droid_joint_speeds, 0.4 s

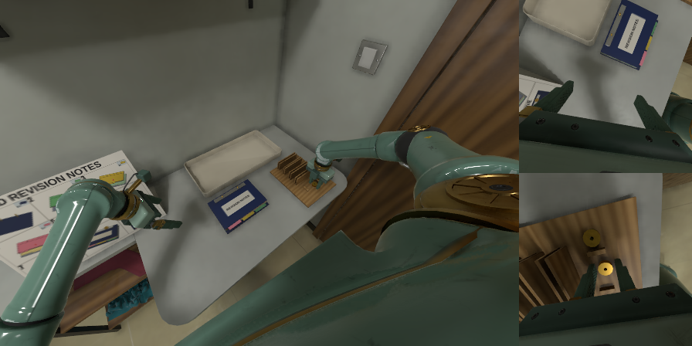R joints 55 62 -91 67 102 -59 104, 394 -513 23, -1 0 -100, -99 -13 1, 33. L joints 37 21 -38 98 83 -107 5, 478 81 186, 15 -41 -90, -95 -30 -2, 110. Torso joints 409. Base. Head -31 50. Camera 110 -40 681, 55 -33 -77, -51 -86 0

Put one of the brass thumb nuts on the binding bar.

[0.02, 0.02, 0.00, 0.03, 0.00, -0.02, 0.02, 1.00, 0.00, 0.00, 0.00, 0.00, 0.00, 0.00, 0.00, 0.00, 0.000, 0.000, 0.000, 0.000, 0.00, 0.00]
